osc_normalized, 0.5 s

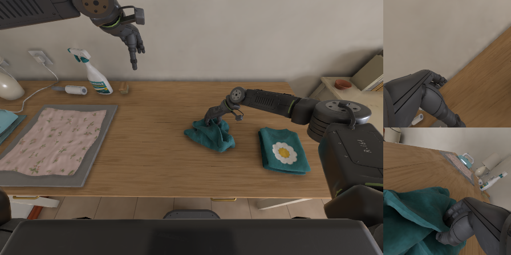R 546 -105 842, 0 0 -100, 3 100 0, 24, tips 13 18 105, 17 57 106, 4 53 106, -10 55 102, -23 55 92. L 558 167 1178, 0 0 -100, -100 0 0, 81, tips 13 10 103, 18 -89 104, 3 -90 105, -11 -90 102, -24 -88 86. Base. Head 0 54. Camera 127 0 1404, 58 0 -82, 0 -100 0

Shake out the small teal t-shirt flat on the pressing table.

[0.000, 0.000, 0.000, 0.000, 0.000, 0.000, 0.94, -0.003, 0.045, -0.003, 0.000, -0.056, -0.003, 0.000, -0.054, -0.001, 0.000, -0.056, 0.001, -0.002, -0.051, 0.000, 0.000, 0.000, 0.000, 0.000, 0.000, 0.000, -1.00, 0.000, 0.000, 0.000, 0.000, 0.000, 0.000, 0.000, 0.000, 0.000, 0.000, 0.000, 0.000, 0.000, 0.000, 0.000, 0.000, 0.000, 0.000, 0.000, 0.000]
